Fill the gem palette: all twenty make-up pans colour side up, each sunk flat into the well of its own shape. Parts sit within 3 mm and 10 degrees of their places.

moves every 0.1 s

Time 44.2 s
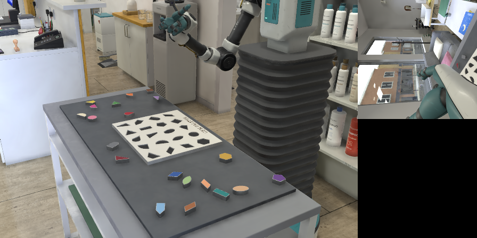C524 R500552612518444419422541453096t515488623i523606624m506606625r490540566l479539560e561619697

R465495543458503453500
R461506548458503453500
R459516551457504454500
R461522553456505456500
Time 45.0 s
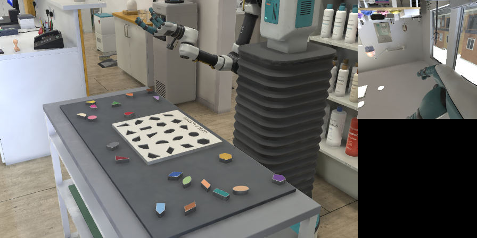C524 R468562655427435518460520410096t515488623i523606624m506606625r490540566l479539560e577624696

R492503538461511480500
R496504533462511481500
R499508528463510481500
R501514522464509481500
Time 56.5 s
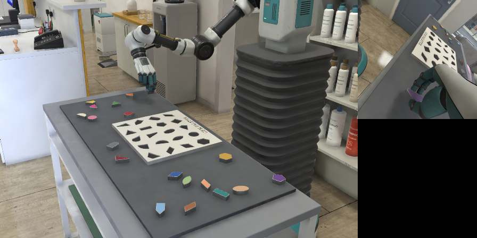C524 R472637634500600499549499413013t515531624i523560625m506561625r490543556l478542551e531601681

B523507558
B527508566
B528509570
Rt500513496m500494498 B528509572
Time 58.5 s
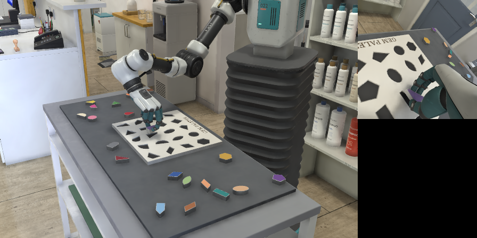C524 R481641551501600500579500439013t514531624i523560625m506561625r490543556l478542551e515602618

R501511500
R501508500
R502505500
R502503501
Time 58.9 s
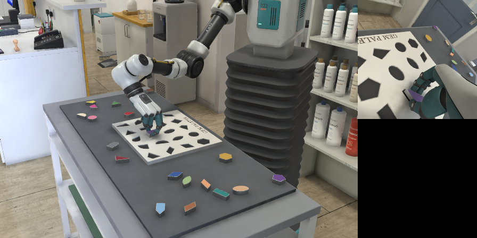C524 R481645550501600500579499439013t514531624i523560625m506561625r490543556l478542551e516603618

R501502501
hold
R501499500
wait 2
R501498500t501506498i500498499m500496498
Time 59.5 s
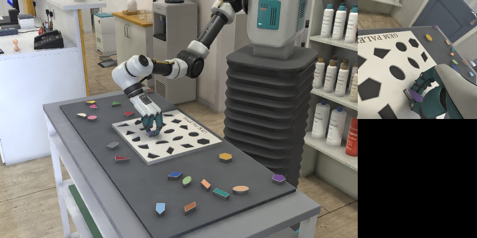C524 R481646551500600500579500439013t515532624i523560625m506561625r490543556l478542551e516603618

Rt501500500i500499500m500499500
R501497500t500498500i500502500m500502500
R502495501t500496500i500504500m500505500
R502490501i500504500
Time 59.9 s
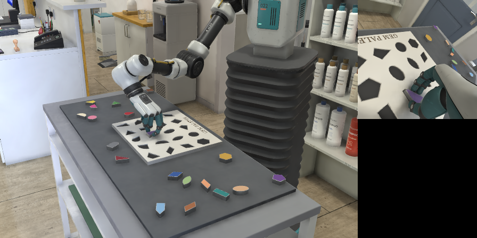C524 R481645551500600500579500439020t515528624i524562625m506565625r490543556l478542551e516603618

R500486501500501500500t500498500i500504500m500504500r500499501l500499501
R495484504500504500500i500503500r500499502
R488484508500507500500t500496500i500506500m500505500r500498506l501498505
R477488515500514500500i500506501r500499504l501499504
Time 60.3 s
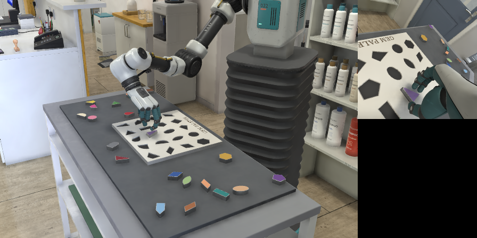C524 R478639553500600500575500434028t515525624i524568625m506569625r490541560l478540554e514603620

R466491522500520500500r500499507l501498504
R454493530500527500500i500502500l501499503
R445492534500532500500r500499504
R440493537500535500500r500500502l500500502
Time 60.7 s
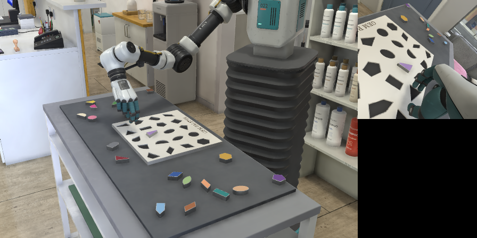C524 R458637565501600500543500410033t515523624i524571625m506571625r490540565l479539558e505601634

R441493537500535501500
R441495537500535501500l500500501
R441497536500535501500l501500501
R440499537500536500500
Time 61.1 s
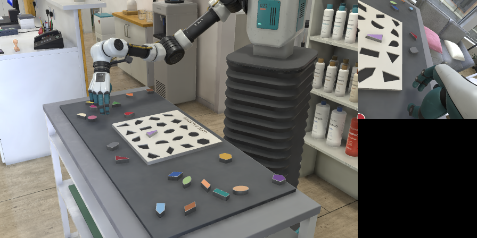C524 R433636579501600500496500400033t515523624i524571625m506571625r490540566l479538559e497596648

R442500536500535500500
R446501533500531501500
R455503528500526501500
R467505521501520501500
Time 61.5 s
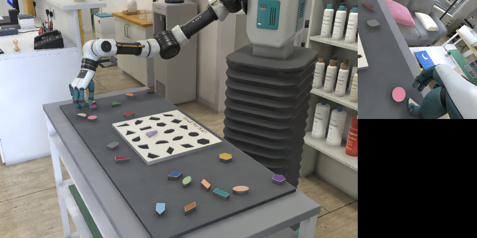C524 R413637592501600499456500410033t515523624i524571625m506571625r490540566l479538559e493591651

R479507515501514501500
R491508507
R498508502500502501500
R501505500
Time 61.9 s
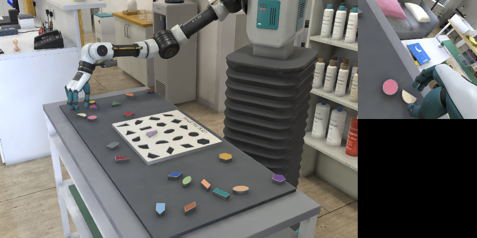C524 R408641595500600500448500414033t515523624i524571625m506571625r490540566l479538559e492590649

R502501500
hold
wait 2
R503503500
R503508500
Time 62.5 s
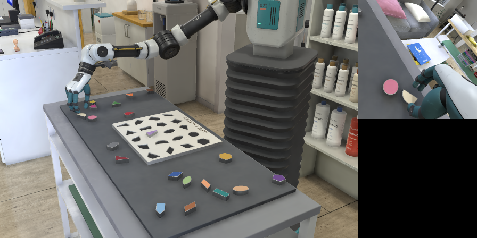C524 R408642595500600500448500414033t515523624i524571625m506571625r490540566l479538559e493590648

R503512500
R502511500t500504500i500495500m500495500
R502508500t500509500i500490500
R501504501t500503500i500496500m500495500
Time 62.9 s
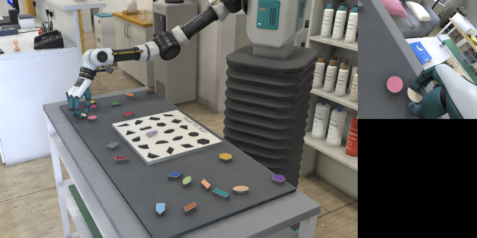C524 R409647595500600500448500414025t515527624i524567625m506568625r490540566l479539559e493591647

Rt500503500i500495500m500495500
R502500501i500499500m500499500
Rt501506499i499496499m500497499r500500498l500501499
Rt501512497i499495498m500496497r500500497l500500497
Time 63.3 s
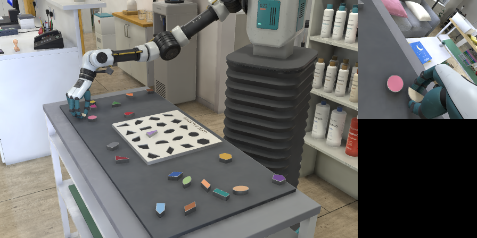C524 R408648595500600500448500414019t515529624i523563625m506564625r490540565l479539559e493591646

Rt501513496i499494498m500495497l501500497
Ri499493498m500494498r500500497l501501497
Rr500500497l501501497
hold
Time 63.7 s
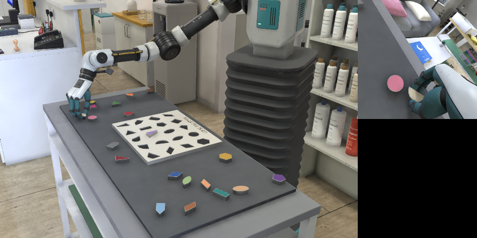C524 R408648595500600500448500414017t515530623i523563625m506564625r490540561l479540555e493591646

R502497500r500500497l500500498
R502494500
R502490500r500501497l500501498
R501485501
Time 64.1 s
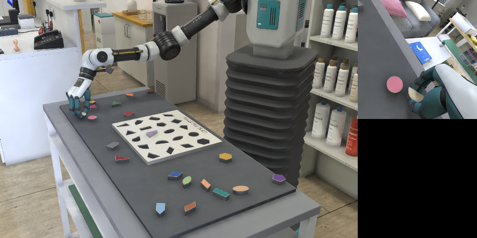C524 R409646595500600500448500414018t515530623i523563625m506564625r490541558l479540552e493591647

R502482500
R508482497500498500500r500501498l500501499
R515484491500496500500
R526487484500494500500
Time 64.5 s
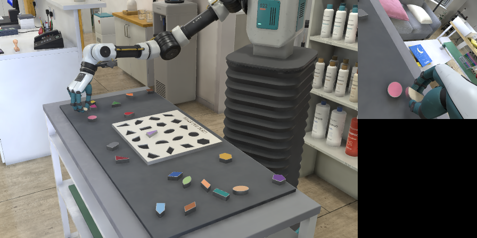C524 R412640592500600500451500413018t515530623i523563625m506564625r490542556l478541551e493592650

R536489476500491500500
R548491468500488500500r500501499
R556492462500486500500
R560493460500485500500
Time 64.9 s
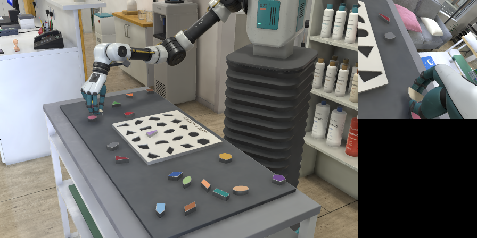C524 R431638579499600500467500406017t515530623i523563625m506564625r490543556l478542551e499598651

R561494459500485499500
R561493459500485499500
R560493459500485499500
R560494459500485500500
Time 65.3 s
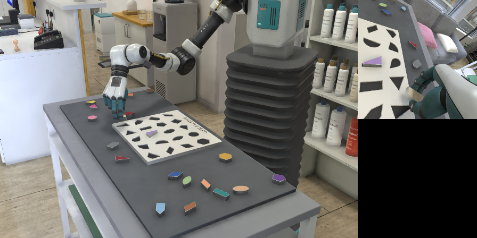C524 R455636562500600500487500401017t515530623i523563625m506564625r490543556l478542551e508607643

R560495459500485500500
R561496458500485500500
R559498459500485500500
R554501464500486500500
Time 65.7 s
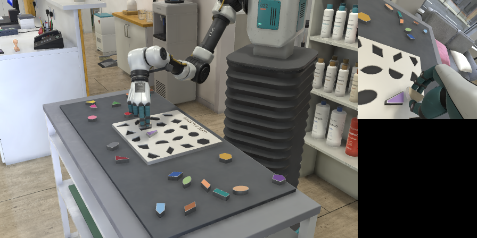C524 R478635545500600500508500400017t515530623i523563625m506564625r490543556l478542551e523612626

R546503470500488499500
R534505478500492499500
R523506485500494500500
R512508492
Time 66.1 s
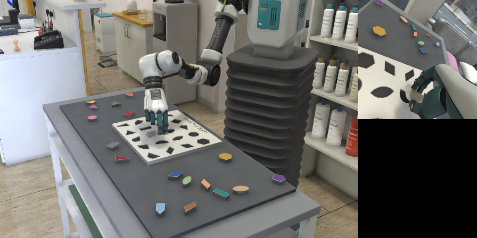C524 R490638537500600501519500402017t515530623i523563625m506564625r490543556l478542551e533612617

R505508497499499500500
hold
R501501501
hold
hold
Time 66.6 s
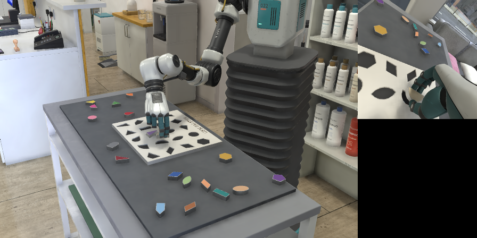C524 R491640537500600500519500402017t515530623i523563625m506564625r490543556l478542551e534613617

hold
R500501500500501500500
R500504499500502500500
R500508500
R501509500
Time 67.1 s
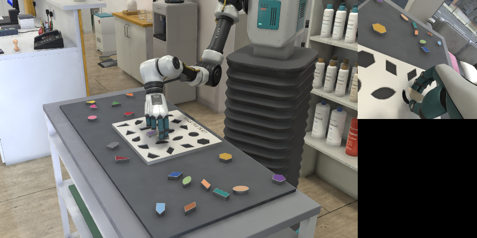C524 R490642536500600500517500402017t515530623i523563625m506564625r490543556l478542551e534613617

R501508500
R501506500
R501503500
R501501500
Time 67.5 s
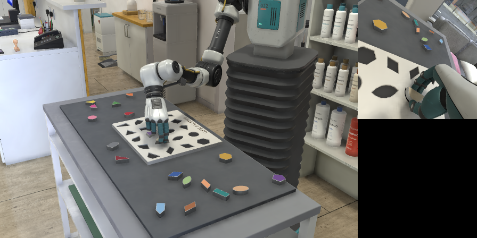C524 R490645536500600500517500402017t514530623i523563625m506564625r490543556l478542551e535613618

hold
hold
hold
Rt501506498i500497499m500497499
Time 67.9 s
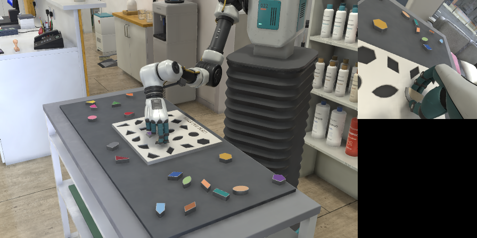C524 R490646536500600500517500402017t514530623i523563625m506564625r490543556l478542551e535613618

R502497500t501500500i500500501m500499500
R502496501t500498500i500502500m500502500
R501495501t500497500i500503500m500504500
R501491501
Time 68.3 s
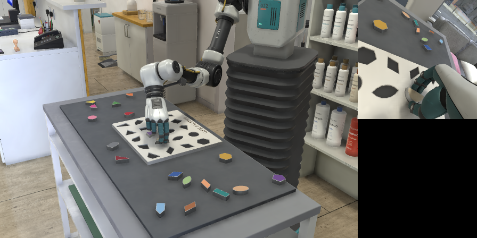C524 R491645537500600500517500402022t514528624i523565625m507566625r490543556l478542551e535613618

R500486501t500499500i500503500m500503500r500500501
R496484503500501501500t500499500r500497503l501498503
R490485508501502501500t501494501i500507500m500506500r500498506l500498505
R481487515501504500500t501491501i500509500m500509500r500499504l500499504
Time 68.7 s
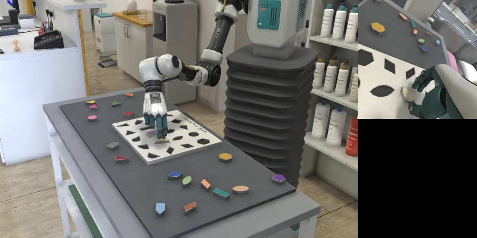C524 R488640538500600500516500401029t514525624i523569625m507570625r490540559l479540554e533613618

R471490522500505500500i500508500r500500503l500500502
R461493529500506500500t500495500r500500502l500500502
R454494534500507500500
R451493537500508500500r500500502
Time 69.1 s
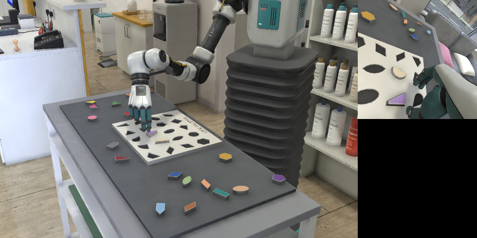C524 R474637548500600501508501400044t515517624i523576625m507577625r490541563l478540557e521611628

R450493538500509500500r500500502l501500502
R451493537500509500500r500500502
R451494536500509500500r500500502
R450497537500508500500l500500501
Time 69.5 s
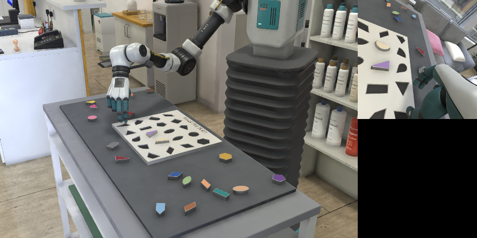C524 R453635564500600501496501400045t515517624i523577625m507577625r490540565l479539559e507605641

R450499537500508501500
R449500537500509501500
R451500536500509501500
R456501533500507500500
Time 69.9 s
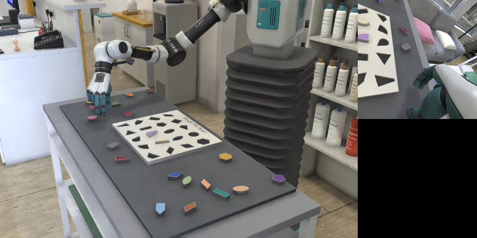C524 R433636578500600500484500401045t515517624i523577625m507577625r490540566l479539559e498597649

R464503529500506500500
R473504521500505501500
R482506514500504501500
R492507507
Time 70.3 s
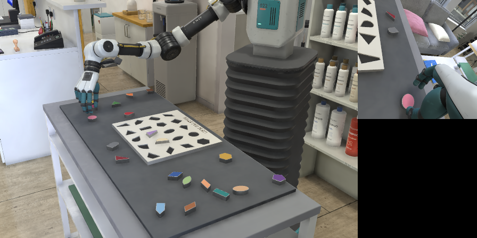C524 R420639587500600500477500403045t515517624i523577625m507577625r490540566l479539559e494592649

R499508503
R502505500
hold
hold
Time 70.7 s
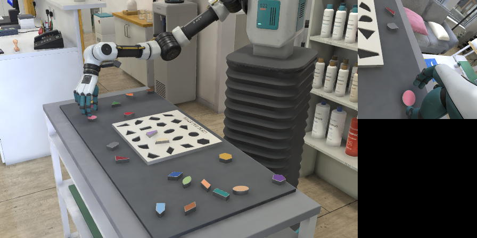C524 R419641588500600500476500403045t515517624i523577625m507577625r490540566l479539559e494592649

hold
R502503501
R502508501
R502512501
R502511500t500505500i500496500m500494500
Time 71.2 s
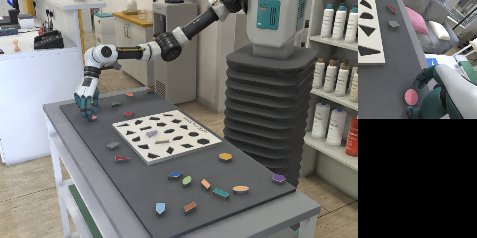C524 R420645588500600500477500403045t515517624i523577625m507577625r490540566l479539559e494593648

R502508500m500490500
R502504500i500496500m500495500
R501501501t500504500i500496500m500495500
Rt500504500i500496500m500498500
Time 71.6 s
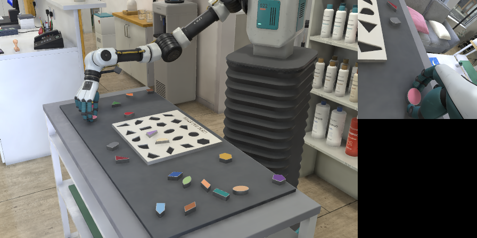C524 R420648588500600500477500403034t515522624i523572625m507570625r490540566l479539559e495593647

R501499500t500504500i500496500
Rt500503499i500499500
Rt500508498i500498499m500496498r500500498l500500498
Rt501512497i500497499m499494498r500500497
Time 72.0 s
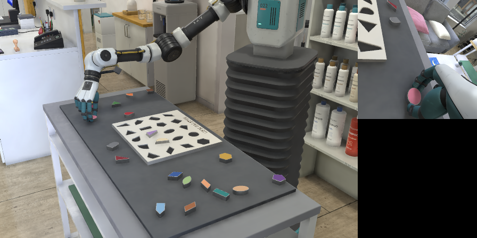C524 R419648588500600500477500403031t515523624i524569625m507569625r490540565l479539559e495593646

R502498501i499496499l501500497
Rt501512497i499495499m500493498r500500497
Rm500493498r500500497l501501498
R502496500i500494499l500500498
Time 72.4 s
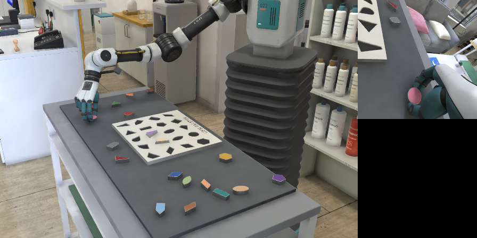C524 R419648588500600500477500403029t515524624i523569625m506568625r491540561l479540556e495593647

R502492500t500512498r499500497l500500498
R502487500l500500498
R502484501r500501497l500501498
R505483500500499500500t501513497l500501498
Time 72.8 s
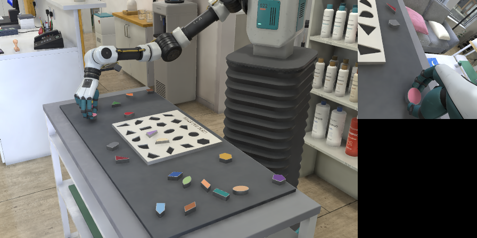C524 R420645588500600500477500403029t515524624i524569625m506568625r490540558l479540553e494593648

R510483497500497500500
R520485493500495500500r500501499l500501498
R532488489500493500500
R544490484500490500500
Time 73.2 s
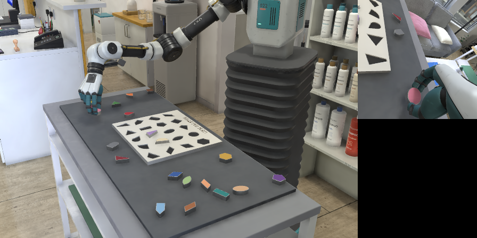C524 R426639586500600500483500402029t515524624i524569625m506568625r490542557l478541551e496595653

R555492480500487500500r499501499
R561493478500485500500
R564493477500484499500
R563493477500484499500
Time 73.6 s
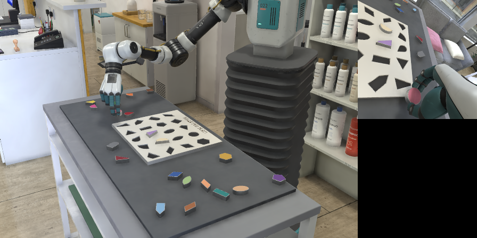C524 R449637577499600501502501400029t515524624i524569625m506568625r490543556l478542551e502602656

R563494477500484499500
R563494476500484500500
R563494476500485500500
R563495476500485499500
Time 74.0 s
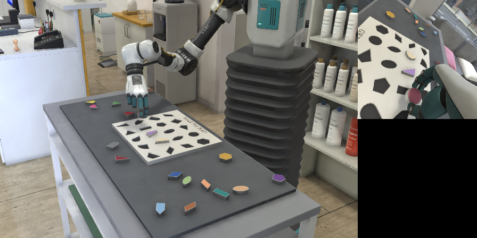C524 R474635567499600500523501403029t515524624i524569625m506568625r490543556l478542551e513611649

R563497477500484499500
R562498477500484500500
R562499477500485500500
R559501478500486499500
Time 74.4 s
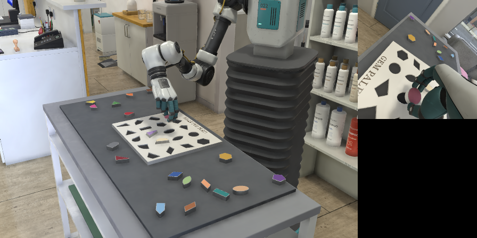C524 R499635558499600500544500410029t515524624i524569625m506568625r490543556l478542551e531618634

R552502481500487499500
R541504485500490500500
R530505489500493500500
R519508494500496500500
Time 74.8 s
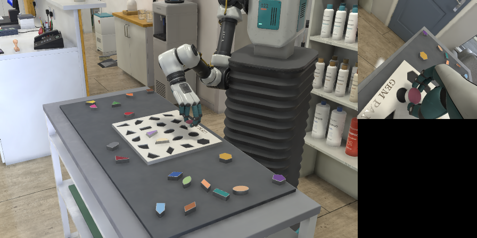C524 R516637551500600500557500418029t515524624i524569625m506568625r490543556l478542551e548619623

R509509498500498500500
R503507500
R500503500
hold
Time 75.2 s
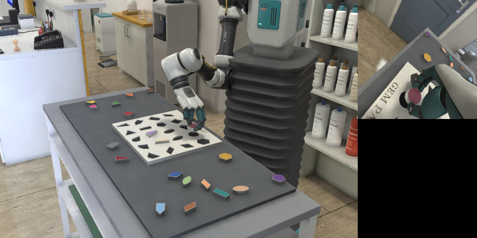C524 R518640550500600500558500419029t515524624i524569625m506568625r490543556l478542551e550619623

hold
hold
R502500502
R502503503
R501508503
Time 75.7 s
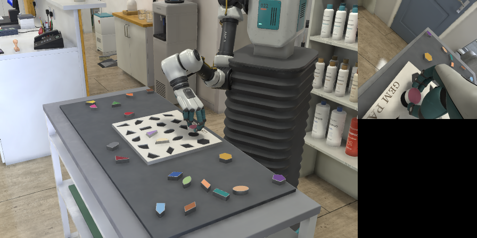C524 R518641551500600500558500419029t515524624i524569625m506568625r490543556l478542551e551620624

R501510502
R501509501
R501505500
R501503500
